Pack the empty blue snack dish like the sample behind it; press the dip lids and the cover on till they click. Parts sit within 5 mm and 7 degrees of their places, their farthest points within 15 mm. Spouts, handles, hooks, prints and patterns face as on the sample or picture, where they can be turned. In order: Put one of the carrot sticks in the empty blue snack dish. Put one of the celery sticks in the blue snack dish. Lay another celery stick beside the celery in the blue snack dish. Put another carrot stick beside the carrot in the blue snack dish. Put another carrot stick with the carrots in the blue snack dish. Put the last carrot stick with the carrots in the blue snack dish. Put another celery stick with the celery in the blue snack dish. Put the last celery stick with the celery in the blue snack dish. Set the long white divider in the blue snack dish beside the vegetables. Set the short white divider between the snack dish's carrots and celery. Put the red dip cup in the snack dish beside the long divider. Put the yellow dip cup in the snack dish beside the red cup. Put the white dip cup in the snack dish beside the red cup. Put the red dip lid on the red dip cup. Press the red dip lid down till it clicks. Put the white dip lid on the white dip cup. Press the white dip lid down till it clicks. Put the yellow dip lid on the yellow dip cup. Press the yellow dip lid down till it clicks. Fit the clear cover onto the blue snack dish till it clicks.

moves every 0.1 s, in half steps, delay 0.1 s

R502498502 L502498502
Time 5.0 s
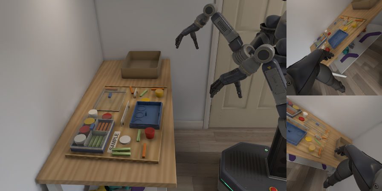C532 R562620574500600500405500531096t515488623i521606624m504606625r487607622l472604602e631622535 L588640468500600500595500469096t515512623i521394624m504394625r487393622l472396602e640649419

hold
R500494502500500502500
R496486506500500506500e492506510
R492478508498500510500e486506516
R488472512498498514500e482508522
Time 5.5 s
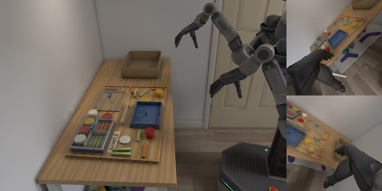C532 R560618575497600500405497531096t515488623i521606624m504606625r487607622l472604602e630622536 L588639468500600500595500469096t515512623i521394624m504394625r487393622l472396602e640648420

R484464514500496516500e479510528
R482456516500498520500e475512537
R482448520498498522500e471512545
R487438532497500526500e467508555
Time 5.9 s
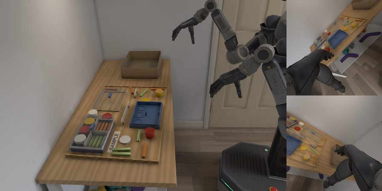C532 R556610577484599500406485529096t515488623i521606624m504606625r487607622l472604602e626624542 L588639468500600500595500469096t515512623i521394624m504394625r487393622l472396602e640648419

R491428542495502530500e463508569
R495420546495502534500e464502577
R503418546495500534500e468504583
R509418540499496532500e470498595
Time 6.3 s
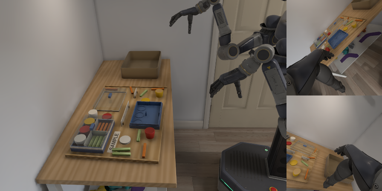C532 R552593586461592497412464531096t515488623i521606624m504606625r487607622l472604602e618625557 L588640468500600500595500469096t515512623i521394624m504394625r487393622l472396602e640648419

R515424532503494530500e476500601
R521434524505490526500e484502604
R524448515508488520500e492500610
R524466509512486514500e502504616
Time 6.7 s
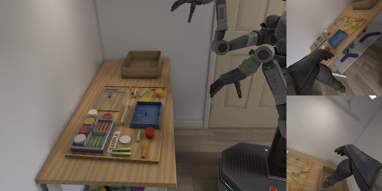C532 R555577593443582497420445525096t515488623i521606624m504606625r487607622l472604602e612625579 L588639468500600500595500469096t515512623i521394624m504394625r487393622l472396602e640649419

R526486503512484508500e513504618
R530502501512484502500e520500612
R536512505512486498500e530494609
R542514511508490496500e540488611
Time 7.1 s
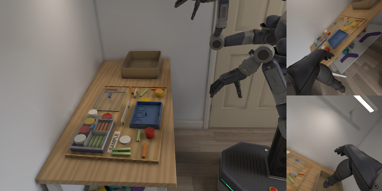C532 R560575593440580500421440510096t515488623i521606624m504606625r487607622l472604602e615625604 L588640468500600500595500469096t515512623i521394624m504394625r487393622l472396602e640649419

R548522515506492492500e550486609
R550536515506494486500e556486599
R548548515506496482500e562484589
R548560517506496478500e568484581
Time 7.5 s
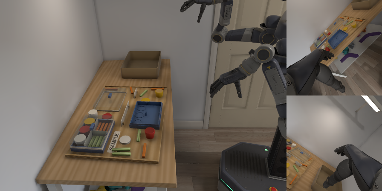C532 R570582596447585502416447503096t515488623i521606624m504606625r487607622l472604602e625621628 L588639468500600500595500469096t515512623i521394624m504394625r487393622l472396602e640649419

R548566519503498474500e570486573
R550570521499502470500e571484564
R552572521499504468500e567484553
R552570521497504470500e565486543
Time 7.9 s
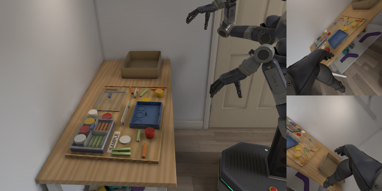C532 R581598601465594504406465502096t515488623i521606624m504606625r487607622l472604602e641618645 L588639468500600500595500469096t515512623i521394624m504394625r487393622l472396602e640649419

R550566521495506470500e561492537
R550558519495506472500e557488531
R546550515495506476500e553488525
R542544513496506478500e546490519
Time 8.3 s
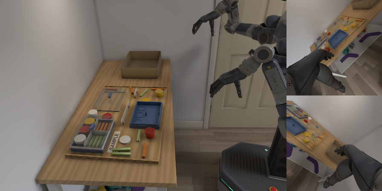C532 R593613605486599502401486507096t515488623i521606624m504606625r487607622l472604602e655616653 L588639468500600500595500469096t515512623i521394624m504394625r487393622l472396602e640649419

R534534511498506482500e534492513
R526526507498504486500e522496508
R518516506498502492500e516496504
R510506502498502496500
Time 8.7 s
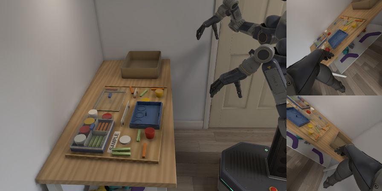C532 R600620607499600500401499511096t515488623i521606624m504606625r487607622l472604602e663614656 L588639468500600500595500469096t515512623i521394624m504394625r487393622l472396602e640649419

R506500500
hold
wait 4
R504498502
hold
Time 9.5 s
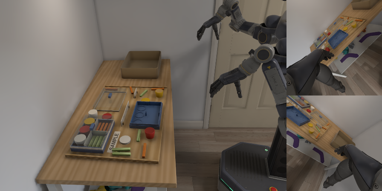C532 R601620607500600500401500512096t515488623i521606624m504606625r487607622l472604602e664614657 L588639468500600500595500469096t515512623i521394624m504394625r487393622l472396602e640649419

hold
hold
B501501500
B505505501
B511511503
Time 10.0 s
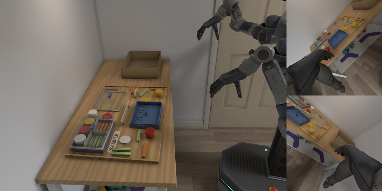C532 R601620607500600500401500512096t515488623i521606624m504606625r487607622l472604602e665614657 L588639468500600500595500469096t515512623i521394624m504394625r487393622l472396602e640649419

B517517506
B523523507
B529529509
B534534510
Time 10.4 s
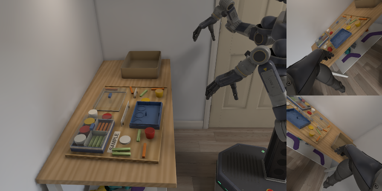C532 R591620602500600499401500510096t515488623i521606624m504606625r487607622l472604602e654614652 L581639462500600500596500470096t515512623i521394624m504394625r487393622l472396602e632649414

B538538511
B541542512
B543545513
B545547514
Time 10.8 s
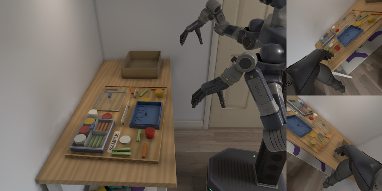C532 R568620587500600499400500507096t515488623i521606624m504606625r487607622l472604602e628614640 L562639447500600500596500474096t515512623i521394624m504394625r487393622l472396602e615649401

B547548515
B548548515
B547547514
B545546513
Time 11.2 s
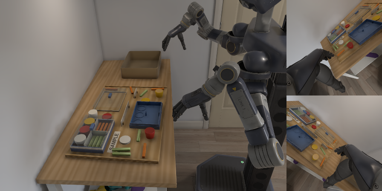C532 R539620567500600500400500502096t515488623i521606624m504606625r487607622l472604602e597614623 L539639427500600500598500478096t515512623i521394624m504394625r487393622l472396602e595649384

L506498501 B543544513
B540541512
B537537511
B533533510
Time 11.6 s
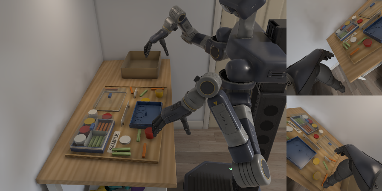C532 R513620548500600500400500498096t515488623i521606624m504606625r487607622l472604602e569614606 L519640408500600500598500482096t515512623i521394624m504394625r487393622l472396602e577649367

B527528509
B521522507
B516516505
B510510503
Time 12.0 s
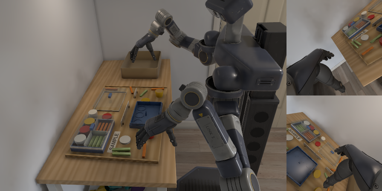C532 R496620535500600500400500495096t515488623i521606624m504606625r487607622l472604602e551614594 L506640395501600501599499485096t515512623i521394624m504394625r487393622l472396602e565649356

hold
R504500503
hold
hold
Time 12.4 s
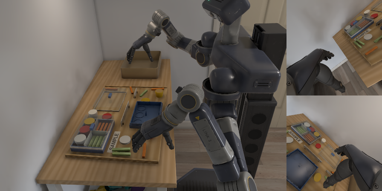C532 R493620532500600500400500495096t515488623i521606624m504606625r487607622l472604602e548614592 L504639393500600500599500485096t515512623i521394624m504394625r487393622l472396602e563649354

hold
hold
hold
hold
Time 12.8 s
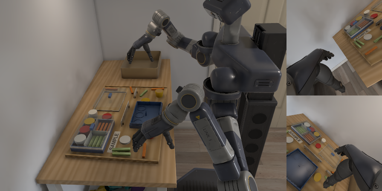C532 R493620532500600500400500495096t515488623i521606624m504606625r487607622l472604602e547614592 L504640393500600500599500485096t515512623i521394624m504394625r487393622l472396602e563649354

hold
R502494500 L502494500
R502482500e500484500 L502482500e498482500
R502470500e500470500 L502470500e500470502
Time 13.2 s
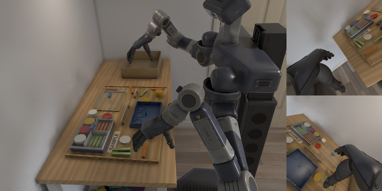C532 R493620532500600500400500495096t515488623i521606624m504606625r487607622l472604602e547614592 L504639393500600500599500485096t515512623i521394624m504394625r487393622l472396602e563648354

R502466500e500466500 L502466500e502468502
R504476501e500476500 L502476500e500476502
L502490500
hold
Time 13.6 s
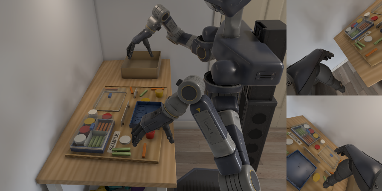C532 R493614532500600500400500495096t515488623i521606624m504606625r487607622l472604602e547607592 L504633393500600500599500485096t515512623i521394624m504394625r487393622l472396602e563642354

hold
hold
R502498500
E496502
E476510
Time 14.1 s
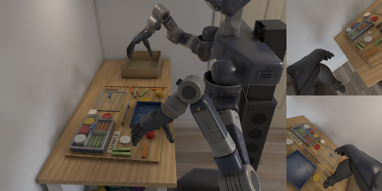C532 R493614532500600500400500495096t515488623i521606624m504606625r487607622l472604602e547607592 L504633393500600500599500485096t515512623i521394624m504394625r487393622l472396602e563642354

E445524
E413537
E394546
E393546
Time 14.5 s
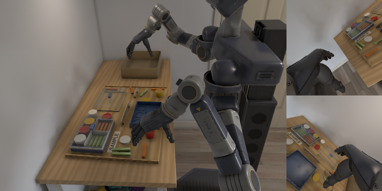C532 R493614532500600500400500495096t515488623i521606624m504606625r487607622l472604602e547607592 L504633393500600500599500485096t515512623i521394624m504394625r487393622l472396602e563642354

E411538
E444524
hold
hold
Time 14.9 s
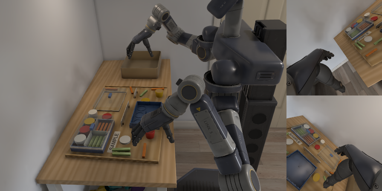C532 R493614532500600500400500495096t515488623i521606624m504606625r487607622l472604602e547607592 L504633393500600500599500485096t515512623i521394624m504394625r487393622l472396602e563642354

hold
hold
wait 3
Ri499500500m500493500r500499500
Ri497500500m500467494r500480501l501492504
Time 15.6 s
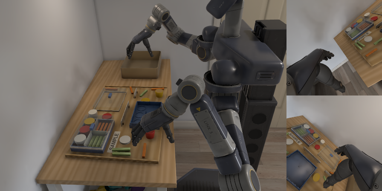C532 R493614532500600500400500495096t515488623i521606624m504606625r487607622l472604602e547607592 L504633393500600500599500485096t515512623i521394624m504394625r487393622l472396602e563642354

Ri495500500m501444473r501448487l503463506
Ri495500500m502448456r502436457l507439486
Rm502470459r502456447l507444457
Rm501491477r502484459l505472452
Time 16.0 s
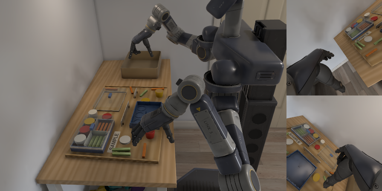C532 R493614532500600500400500495073t515488623i516605624m505548592r489546596l475553601e547607592 L504633393500600500599500485096t515512623i521394624m504394625r487393622l472396602e563642354

Rm501498492r501498485l501496470
Rm500499495r500500498l500501493
Rm500500496r500500498l500500498
Rr500501497l500500498
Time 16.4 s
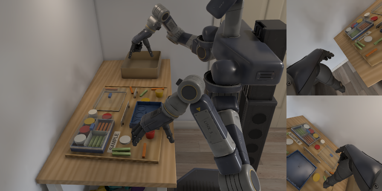C532 R493613532500600500400500495072t515488623i515605624m506543576r490540570l479539562e547607592 L504633393500600500599500485096t515512623i521394624m504394625r487393622l472396602e563642354

Rl500500498
R500500504t500506502i500488502r500500498 L499498498501504502500
R496500518t500512502i500483502e522490511 L488500490503510505500e515504503
R487502536t500511501i500484501e538490516 L475500484505518509500e526504502
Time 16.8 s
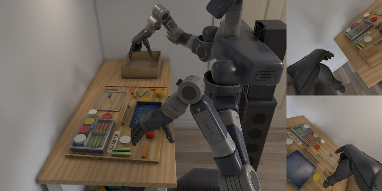C532 R493614533500600500400500495066t515490624i515599625m506544575r490540567l479539560e547607592 L503633392499600501599501483096t515512623i521394624m504394625r487393622l472396602e563642354

R478504557500498500500t500511500i500489500e538510516 L471500479507526510500e524508503
R471510574500496500500t500509500i500489500e532528513 L470498477508530511500e514512506
R465518584500496500500t500510500i500488500e531538511 L468498478508530514500e503518510
R463528588500496500500t500511500i500489500e529540507 L471500479508530514500e496516509
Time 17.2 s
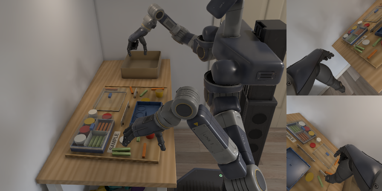C532 R487615547501600500400500493044t515504625i515582626m506544575r490540566l479539560e555609595 L496633388492599507593510464096t515512623i521394624m504394625r487393622l472396602e567644355

R465538587501496502500t500509500i500488500e525542505 L474500480509530513500e500510504
R470550579501496502500t500509500i500495500e524544503 L474500480510530515500e498502501
R472560571501494502500t500509500i500494500 L475500479508530514500
R475568563501494502500t500510500e511560492 L474500480508532514500
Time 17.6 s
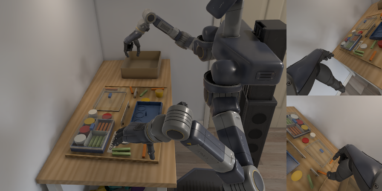C532 R479625565500600499401500490027t515516625i515571626m506544575r490540566l479539560e561618597 L489633384485597517580522445096t515512623i521394624m504394625r487393622l472396602e567646356

R477578555501496502500t500501499i500496499 L472500481508532514500
R481586546500496500500t501514497i502483496m500500498r500500498l500500498 L471500479508530514500e478486493
R487590539500494500500t500504500i500499500m500500499r500501500l500500499 L470500477509530513500e478478489
R489592531t501514497i501489497m500500499r500500499 L471504479508528511500e473480492
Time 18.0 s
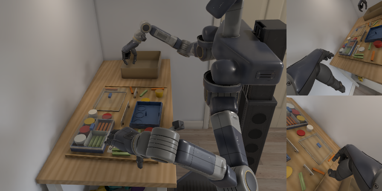C532 R474644577501600499401500485011t516526623i516560624m506544574r490540565l479539559e564631594 L482633379480594528562534429096t515512623i521394624m504394625r487393622l472396602e562645356

R492596523501496502500t499498501i498508502m500500501r500500501l500500501 L478516484506522511500e483486493
R495598516503496501500i499506501 L488520490504516507500e495492496
R498598513501496502500 L497510495
R499594507501496502500
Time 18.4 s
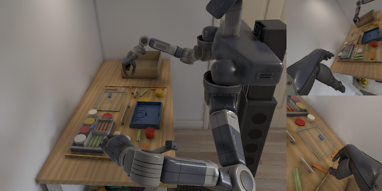C532 R471666582500600500402500482012t515527624i515565625m506544574r490540566l478539559e568642591 L477636377479591535548541422096t515512623i521394624m504394625r487393622l472396602e559642354

R502590504e513538477
R501578502500498500500e511528483
R501554502 L503500501
R503532501
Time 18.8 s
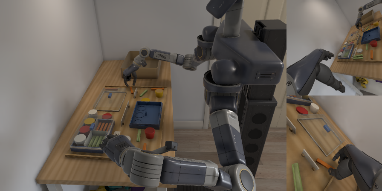C532 R471685583500600500402500480014t515526624i515567625m506544574r490540566l478539560e571651586 L477636377479591535548541422096t515512623i521394624m504394625r487393622l472396602e558641354

R502512499
hold
hold
R503498501
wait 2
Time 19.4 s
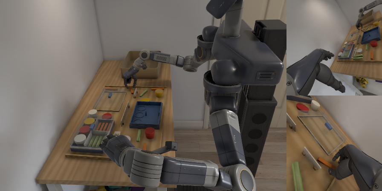C532 R471687583500600500402500480014t515526624i515567625m506544574r490540566l478539560e571653584 L477636377479591535548541422096t515512623i521394624m504394625r487393622l472396602e559642354

L504498500
hold
hold
hold
R503508501500502500500t500506500i500495500
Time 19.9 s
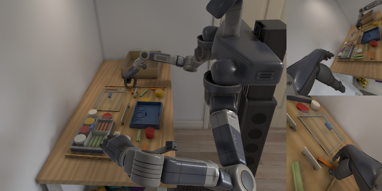C532 R471687583500600500402500480014t515526624i515567625m506544574r490540566l478539560e571653584 L478636377479591535548541422096t515512623i521394624m504394625r487393622l472396602e559642354

R505516502
R505516502
R503512501t500504500i500495500
R500506500t500504500i500495500
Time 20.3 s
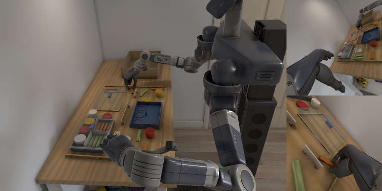C532 R472690583500600500402500481006t515532624i515562625m506544574r490540566l478539560e572654583 L478636377479591535548541422096t515512623i521394624m504394625r487393622l472396602e559642354

R500502500t500504500i501495500
Rt500504500i501494500
Rt500503499i500496499
Rt501509497i501491497m500500498r500500498l501500498
